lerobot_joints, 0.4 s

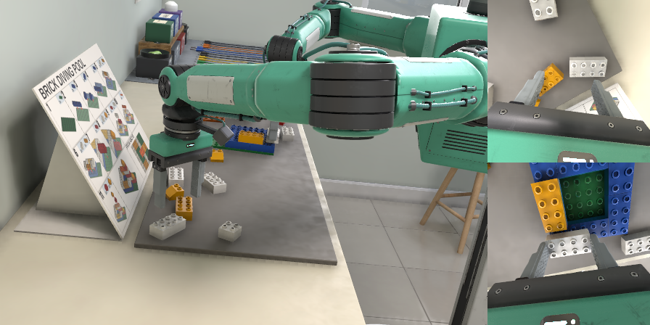R joints 90 35 -99 118 86 -82 74, 475 -101 66, 0 0 -100, 17 -99 0, 62. L joints 103 63 -113 105 -87 77 9, 554 383 70, 0 0 -100, 51 86 0, 73. Torso joints 587. Base. Camera 239 1288 523, 20 -91 -37, -96 -25 10
{"right_j1.pos": 90.3, "right_j2.pos": 35.1, "right_j3.pos": -98.6, "right_j4.pos": 118.3, "right_j5.pos": 85.8, "right_j6.pos": -82.4, "right_j7.pos": 74.0, "right_grip.pos": 57, "left_j1.pos": 102.7, "left_j2.pos": 63.5, "left_j3.pos": -113.2, "left_j4.pos": 105.1, "left_j5.pos": -87.5, "left_j6.pos": 77.1, "left_j7.pos": 9.4, "left_grip.pos": 67, "t1.pos": 587.0, "forward.pos": 0.0, "left.pos": 0.0, "turn_left.pos": 0.0}

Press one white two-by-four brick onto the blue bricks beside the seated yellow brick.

{"right_j1.pos": 90.3, "right_j2.pos": 35.1, "right_j3.pos": -98.6, "right_j4.pos": 118.3, "right_j5.pos": 85.9, "right_j6.pos": -82.4, "right_j7.pos": 73.9, "right_grip.pos": 48, "left_j1.pos": 101.4, "left_j2.pos": 66.2, "left_j3.pos": -113.3, "left_j4.pos": 102.5, "left_j5.pos": -88.2, "left_j6.pos": 76.3, "left_j7.pos": 15.6, "left_grip.pos": 67, "t1.pos": 587.0, "forward.pos": 0.0, "left.pos": -0.1, "turn_left.pos": 0.0}
